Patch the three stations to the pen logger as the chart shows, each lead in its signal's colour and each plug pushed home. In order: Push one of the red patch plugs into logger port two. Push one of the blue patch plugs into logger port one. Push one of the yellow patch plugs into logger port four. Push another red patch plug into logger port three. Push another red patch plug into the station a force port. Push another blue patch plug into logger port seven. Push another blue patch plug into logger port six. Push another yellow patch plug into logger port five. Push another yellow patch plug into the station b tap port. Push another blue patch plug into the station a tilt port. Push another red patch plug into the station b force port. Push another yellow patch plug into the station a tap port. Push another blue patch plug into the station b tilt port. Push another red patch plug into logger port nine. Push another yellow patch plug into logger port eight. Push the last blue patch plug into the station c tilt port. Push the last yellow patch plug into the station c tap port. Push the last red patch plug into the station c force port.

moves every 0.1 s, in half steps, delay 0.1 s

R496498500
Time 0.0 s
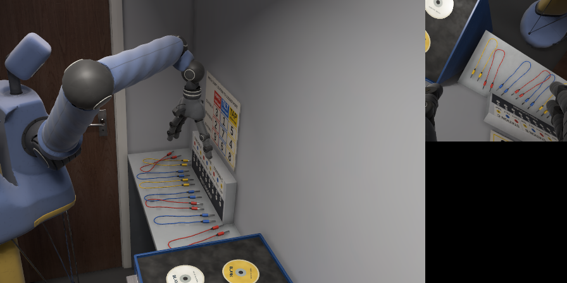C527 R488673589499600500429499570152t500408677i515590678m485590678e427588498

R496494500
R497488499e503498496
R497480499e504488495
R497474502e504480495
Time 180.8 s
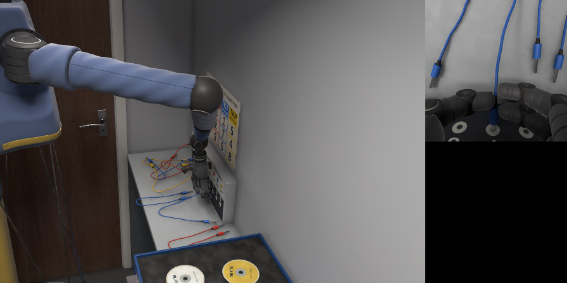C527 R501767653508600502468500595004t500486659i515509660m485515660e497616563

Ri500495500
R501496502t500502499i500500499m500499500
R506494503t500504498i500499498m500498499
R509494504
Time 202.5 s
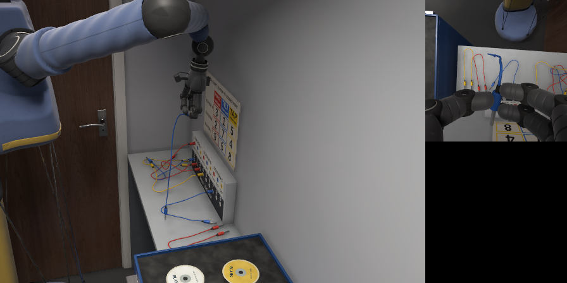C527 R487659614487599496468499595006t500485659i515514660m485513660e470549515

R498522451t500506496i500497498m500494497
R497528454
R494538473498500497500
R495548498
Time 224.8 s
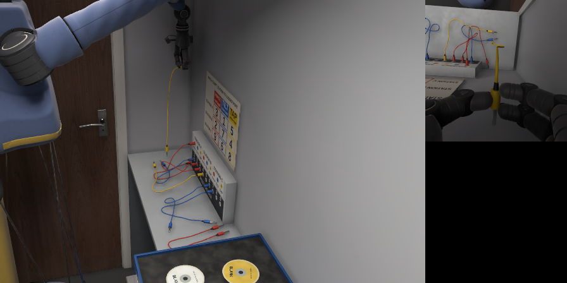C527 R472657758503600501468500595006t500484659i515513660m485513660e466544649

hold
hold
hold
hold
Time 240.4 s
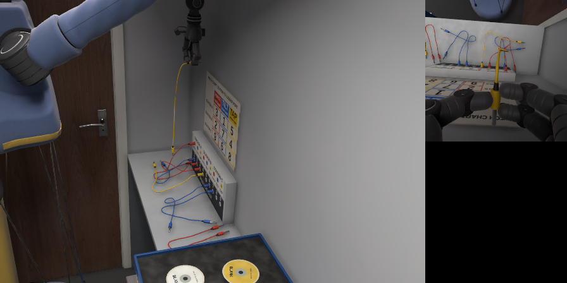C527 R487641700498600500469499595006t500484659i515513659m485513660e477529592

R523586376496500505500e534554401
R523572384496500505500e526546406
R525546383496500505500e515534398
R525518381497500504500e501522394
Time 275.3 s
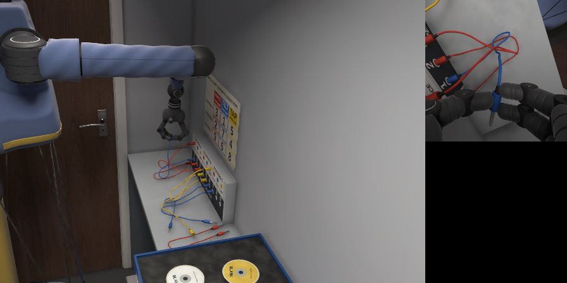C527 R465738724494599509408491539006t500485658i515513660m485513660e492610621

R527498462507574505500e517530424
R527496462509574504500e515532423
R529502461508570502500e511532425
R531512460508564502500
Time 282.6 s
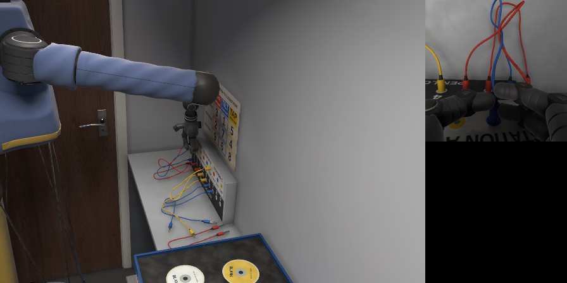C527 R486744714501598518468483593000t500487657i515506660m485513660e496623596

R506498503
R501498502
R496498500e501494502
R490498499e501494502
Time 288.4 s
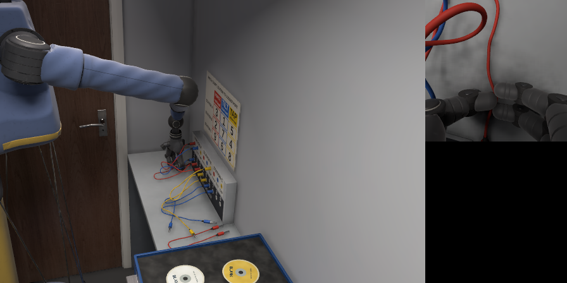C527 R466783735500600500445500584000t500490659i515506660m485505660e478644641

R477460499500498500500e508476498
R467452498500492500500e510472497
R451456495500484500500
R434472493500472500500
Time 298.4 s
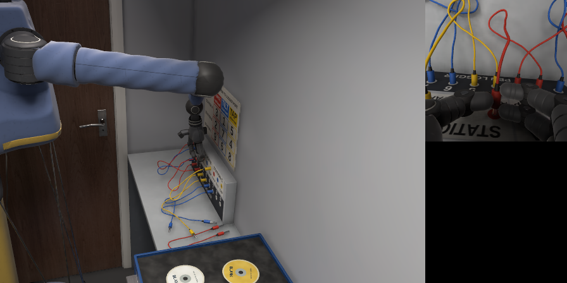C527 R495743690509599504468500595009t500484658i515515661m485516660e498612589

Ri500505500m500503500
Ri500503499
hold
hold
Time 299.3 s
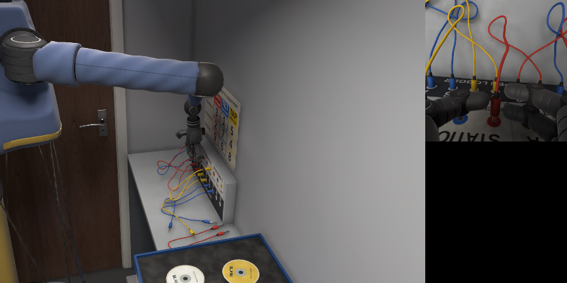C527 R491744689508600502468500595018t500479658i515519660m485519660e498613589

hold
R493498499
Rt500504500i500496500m500496500
Ri500495500m500495500
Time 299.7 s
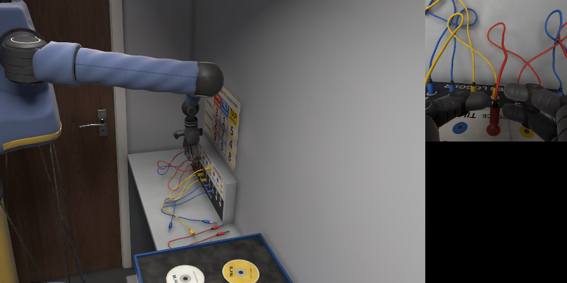C527 R489744688507600502469500595016t500480658i515518660m485519660e498613589

Rt500504501i500495500m500495500
Rt500503501i500495500m500495500
Rt500503500i500495500m500495500
Rt500504500i500495500m500500499
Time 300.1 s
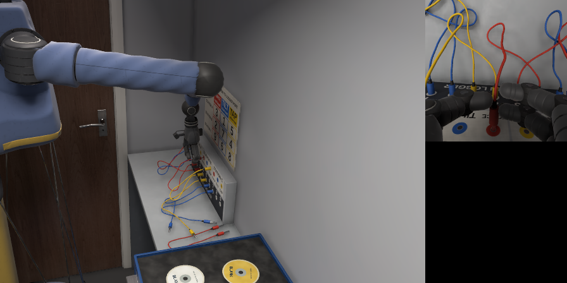C527 R489744688507600502469500595006t500485659i515512660m485513661e498613589

Rt500504500i500495500
Rt500499499i500495500m500501499
Ri500495500
Ri500495500
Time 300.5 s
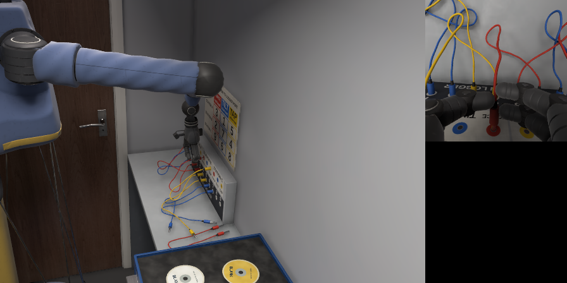C527 R490744688507600502469500595003t500485658i515507660m485515660e498613589

Rt500502500i500500499
Rt500504499i500499498m500498499
R498498501t500504499
R504496503m500498499
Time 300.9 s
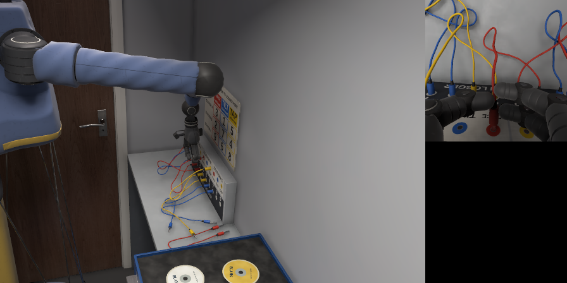C527 R490744688507600502469500595001t500487658i515506660m485514660e498613589

R509496504i500499499
R512496505
R513496507
R516496507500500500500
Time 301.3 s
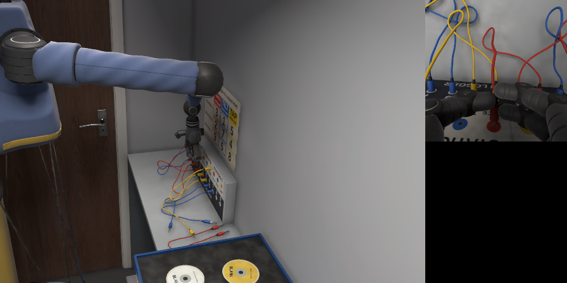C527 R491744689507600502469500595000t500488658i515506659m485514659e498613589

R520498507t500502499i500498499
R521498509
R520498507
R515498506
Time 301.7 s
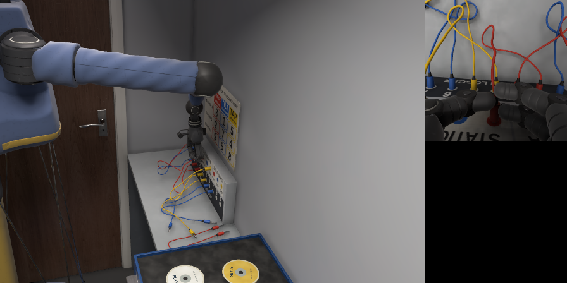C527 R494744690506600502469500595000t500488657i515506659m485514659e498613590

hold
R504496503
R498498501
R495498498
R490498499
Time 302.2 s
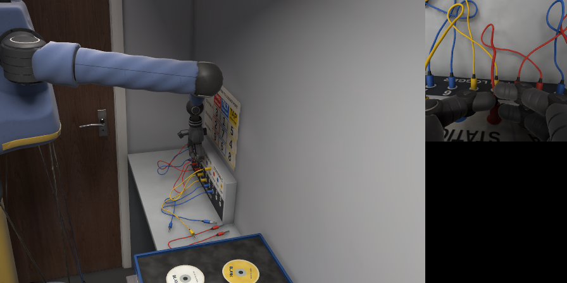C527 R494744690507600502469500595000t500488657i515506659m485514659e498613590

Rt500499500i500502500m500501500
Rt500494501i500509501m500504501
Rt500491502i500513501m500506501
Rt500492501i500512501m500506501
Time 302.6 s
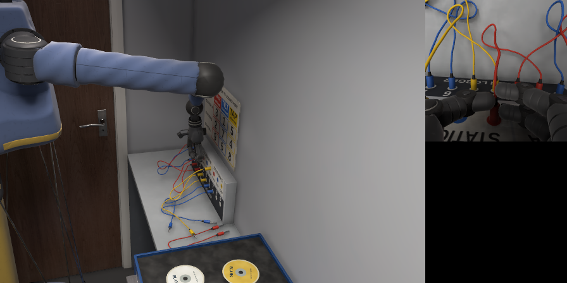C527 R493744690507600502469500595007t500484658i515511660m485516660e498613589

hold
Ri500503500
hold
hold
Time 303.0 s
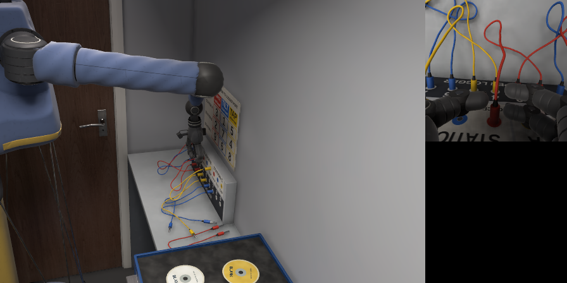C527 R493744689507600502469500595020t500478659i515520660m485521661e498613589

hold
hold
hold
R490476499
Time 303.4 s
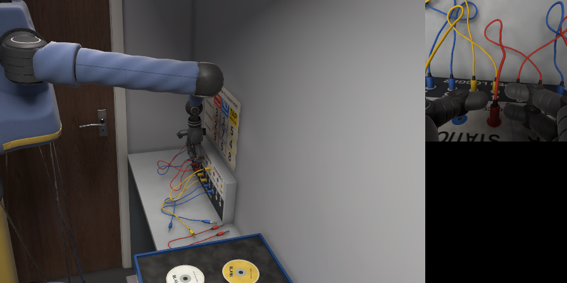C527 R493744689507600502469500595020t500478659i515520660m485521661e498613589

R486456492
R493454467499502503500e503474464
R503464439498506505500e502476442
R506480408498526505500e500490413
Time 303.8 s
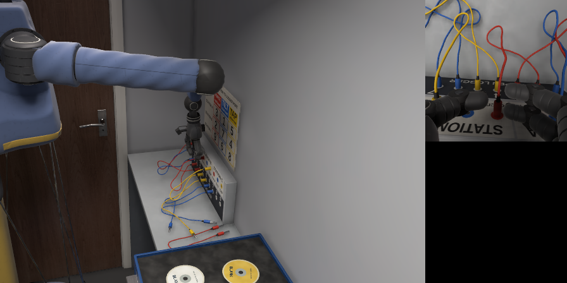C527 R492737684506600502470500595020t500478659i515521660m485521661e498607581

R503496389499550503500e495508400
R499508382498566501500e490518391
R498514380500572500500e485516390
R495528384499570498500
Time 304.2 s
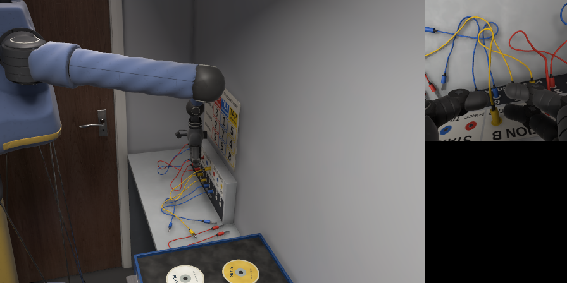C527 R493737656504600500516500599020t500478659i515521660m485521661e496609557

R496536386499566498500
R498546389497562499500
R497554392497560499500e471532415
R497558392499558498500e467530415
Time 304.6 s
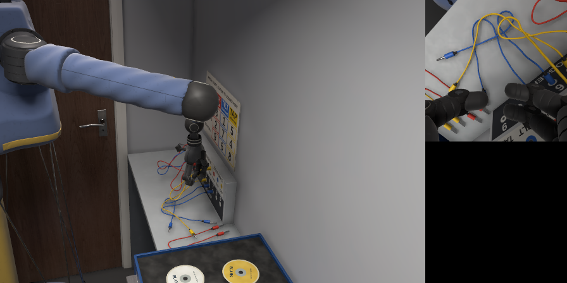C527 R494748631504600496561500579020t500478659i515521660m485521661e490616536

R497560396499552498500e465528416
R495560404499544498500e466528425
R496556418499536498500e470524441
R497546440500522500500
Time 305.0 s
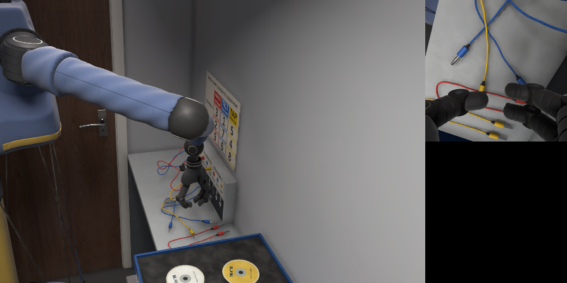C527 R494760612503600495583500556020t500478659i515521660m485521661e483622521

R498532463
R499516482
R498504497499500498500
hold
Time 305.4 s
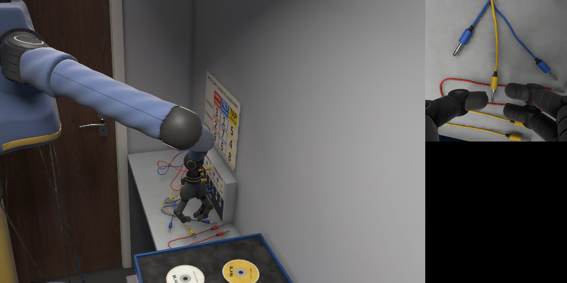C527 R494767605503600495586500550020t500478659i515521660m485521661e481624517

hold
R495516498500504500500
R494536497502506499500
R496550497502506499500
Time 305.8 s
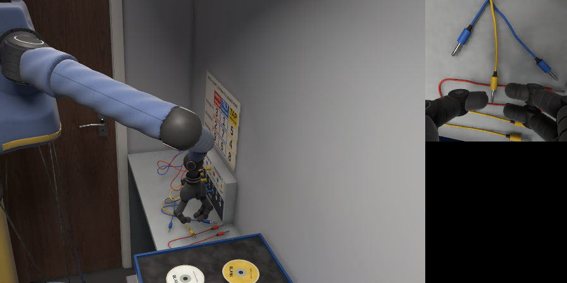C527 R493770604503600494588500548020t500478659i515521660m485521661e481626518

R496552497500506500500e502528515
R497546499e503520514
R498534501
R496522500
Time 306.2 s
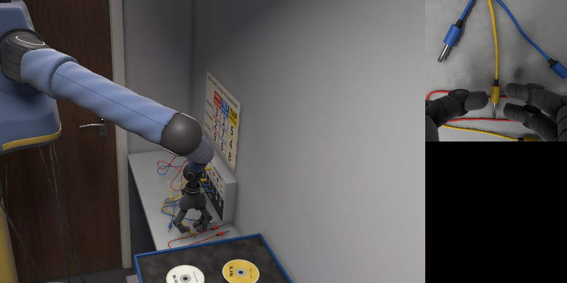C527 R493781604502600494589501545020t500478659i515521660m485521661e482631521

R497514499
R497508499
hold
Rm500500501
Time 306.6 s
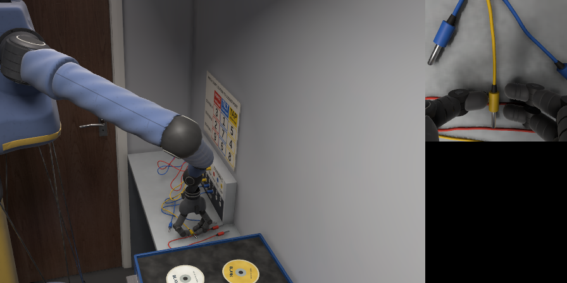C527 R494783604503600495589500545020t500478659i515520660m485520659e482632521

Rt500506500i500496500m500496501
hold
Ri500496501m500501501
Rt500503500i500496501
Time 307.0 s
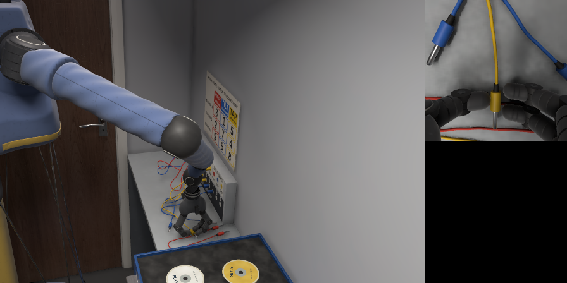C527 R494784604503600495589500546012t500483659i515517660m485518659e482632521

Rt500499499i500500501m500501501
Rt500502498i500498499m500497500
Rt500505496i500496498m500494499
Rt500508496i500494497m500493498
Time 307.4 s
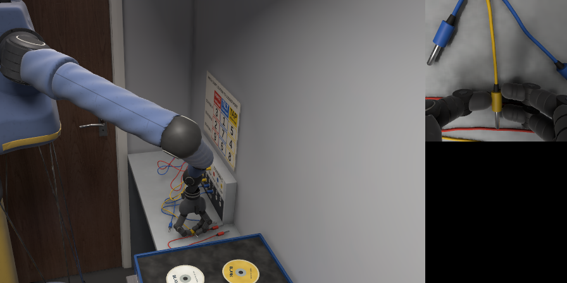C527 R494784604503600495589500545011t500483658i515515659m485518659e482632521

R495498498
R495492498
R496490500
Ri500494498m500494498
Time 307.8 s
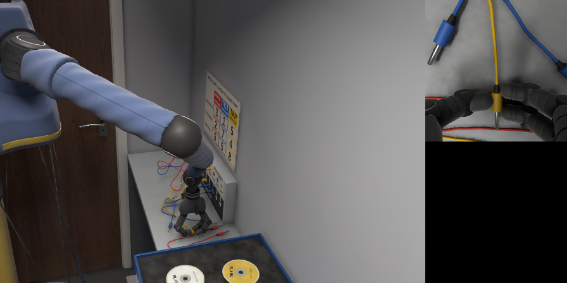C527 R493783604503600495589500546009t500485657i515515659m485517659e481632521

hold
hold
R497470504
R496442509502500499500
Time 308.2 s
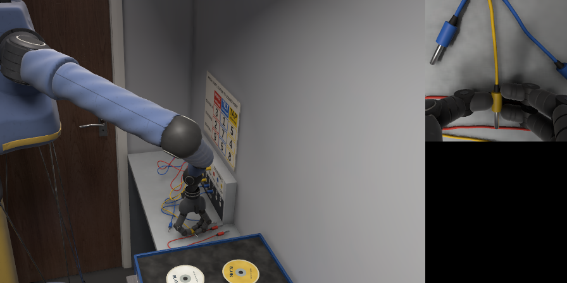C527 R493782604502600495589500546008t500485657i515515660m485517659e481631520

R496418514503500501500e498462480
R494404517e502452483
R488398525501496502500e503454489
R480400538501492502500e506462499
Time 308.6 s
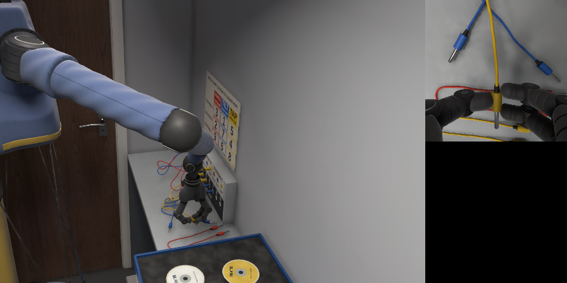C527 R492761608503600497588499547008t500485657i515515660m485517659e481621516

R461420558501482502500e515474524
R441442579499470503500e527486549
R428460593499464503500e534496575
R420474599499460503500e538500589
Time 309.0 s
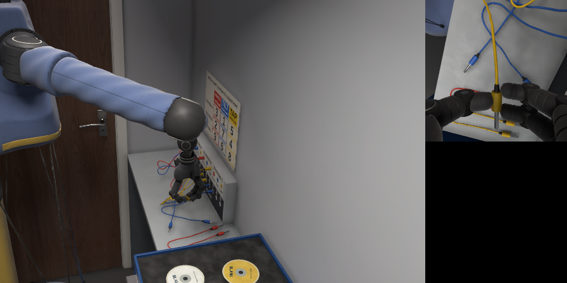C527 R481748623502600499577499563008t500485657i515515660m485516659e487617527

R418480600499458503500
R420480599501458502500
R426478602501456502500e529504605
R439474605501452502500e524496614
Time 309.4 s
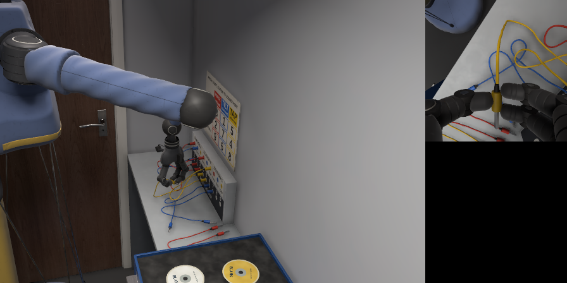C527 R466744642502600499556499583008t500485657i515515660m485516659e494618551

R472470611499448503500e520490610
R506466618499444503500e516478603
R535464613501442502500e510470588
R552464606501444502500e505470579
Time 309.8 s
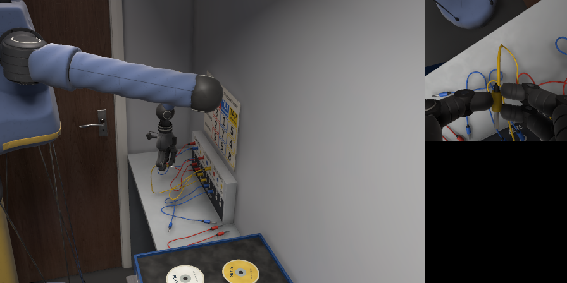C527 R462738667501600500519500598008t500485657i515515660m485516659e498614575

R560472604501448502500e502478574
R557488599501452502500e499488576
R551516584500464500500e496504571
R543540565502480499500e493522558
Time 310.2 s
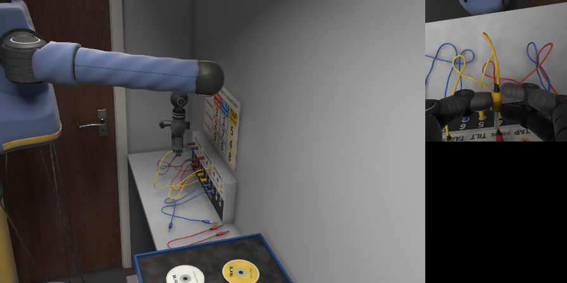C527 R475734689499600500480500598008t500485657i515515660m485516659e498610593

R529550544502492499500
R518542524
R510522510503500496500
R509504504
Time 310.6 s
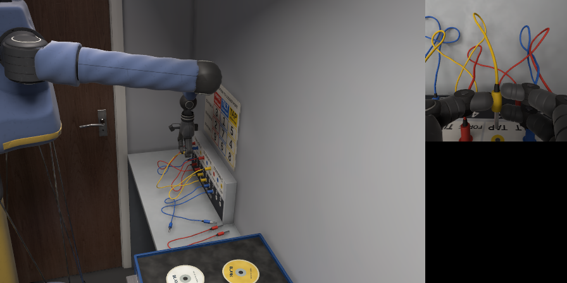C527 R482744698499600500474500597008t500485657i515515660m485516659e496616600

R505498502
R501498502
R499498503
hold
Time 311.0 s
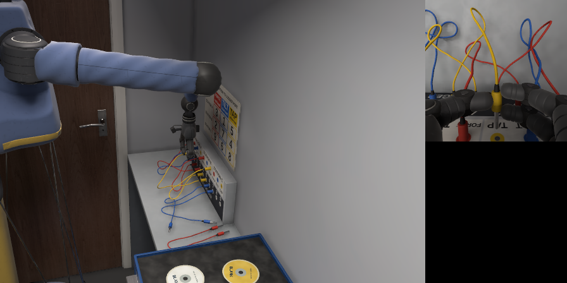C527 R483744699500600500474500597008t500485657i515515660m485516659e496616600

hold
hold
hold
R509498504498500501500
R518498508497500504500t500505497m500495498
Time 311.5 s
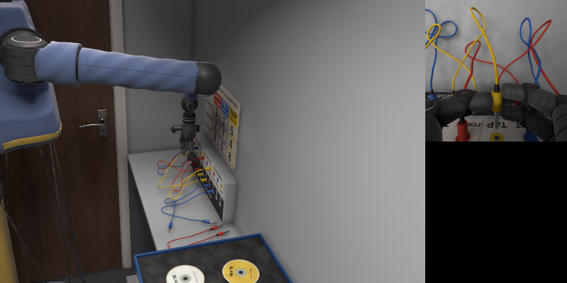C527 R484744699499600500474500597008t500485657i515515660m485516659e496616600

R518498508t500505498m500496499
R515498506i500495498
R516498507501500497500t500505498
R516500509
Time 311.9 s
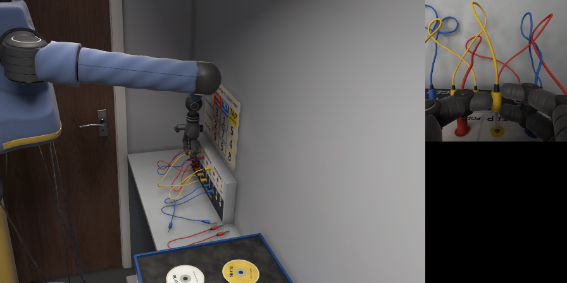C527 R488744700498600500474500596008t500484658i515515660m485515659e496616601

R515500510500500496500m500497499
R514500508500500496500
R507500505
hold
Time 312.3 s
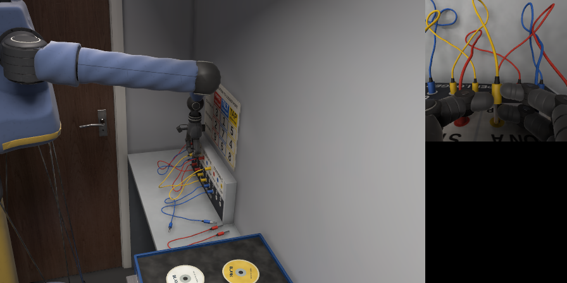C527 R490744701501600500474500596005t500486658i515514660m485512658e496616602

hold
hold
R492500498
R481500495e501498497
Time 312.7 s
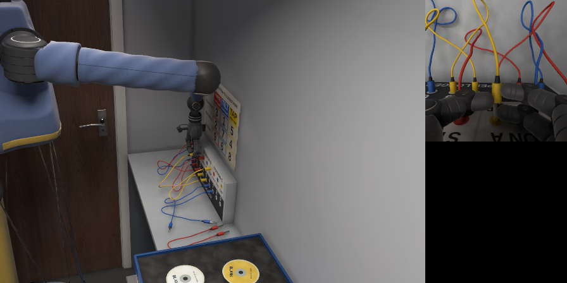C527 R490744701501600500474500597005t500486658i515515660m485512658e496616601

R474500494500500500500
R471498493
R471496493t500505498i500495498m500499501
R474496494m500499500
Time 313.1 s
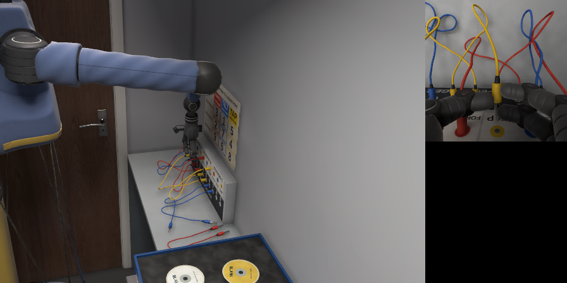C527 R485745699501600500474500597005t500486658i515515660m485513658e496615600

R484498495
R493498499i500494497m500498499
hold
hold
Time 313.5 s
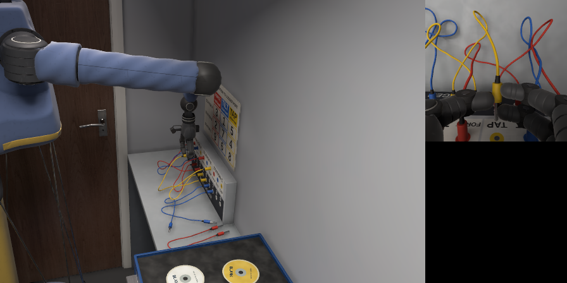C527 R483745699501600500474500597005t500486658i515515660m485512658e496616600

R505494504497498504500
R513492507497498506500
R517492506498498508500
R517492506499498507500
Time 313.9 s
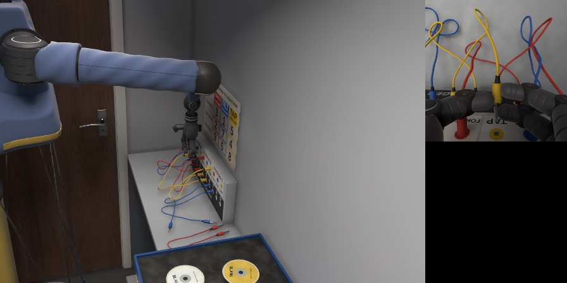C527 R487744700496600498472500596005t500486658i515515660m485512658e496615601

R515492506500498504500
R510494506
R505496504501500497500
R502496503500500496500
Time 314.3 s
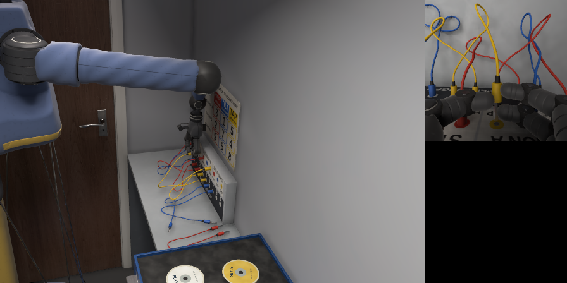C527 R489743701495600499472500596005t500486658i515515660m485512658e496615602

R499498503500500496500
R499498503502500495500
R501498502
R503496501500500496500
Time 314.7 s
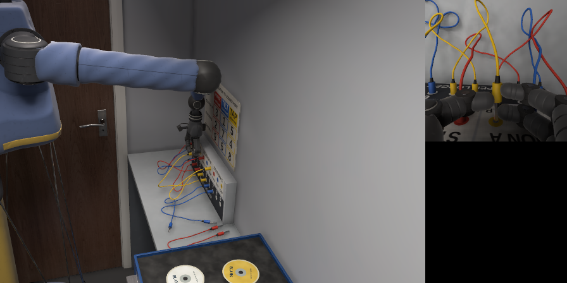C527 R490743701498600499472500596005t500486658i515515660m485512658e496615602

R501496502502500495500
R501498502
R506498503501500497500
R512496505
